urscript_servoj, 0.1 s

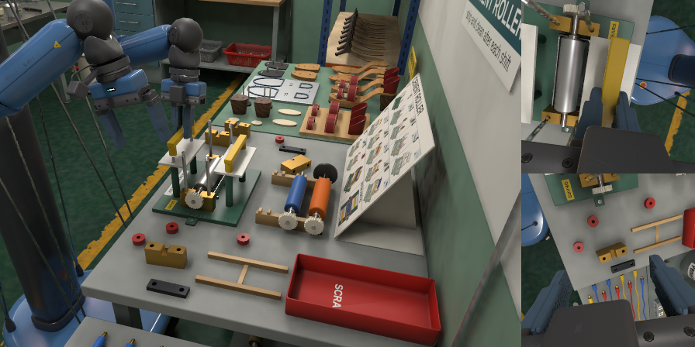R joints -20 -13 140 -6 -110 -73, 362 -139 1082, 29 -1 -96, 96 -1 29, 92. L joints -20 -8 119 15 -105 -65, 359 54 999, 0 -26 -96, -100 0 0, 17. Torso joints 834. Base. Camera 745 -787 1467, -18 82 -54, 97 24 3
servoj([-0.3439, -0.2340, 2.4401, -0.1117, -1.9236, -1.2720]) # right
rq_move(5) # right
servoj([-0.3537, -0.1350, 2.0761, 0.2581, -1.8374, -1.1402]) # left
rq_move(210) # left
set_torso([0.834])
set_base([0.000, 0.000, 0.0000])

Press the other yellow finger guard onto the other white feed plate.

servoj([-0.3522, -0.1374, 2.0697, 0.2571, -1.8290, -1.1422]) # left
rq_move(237) # left
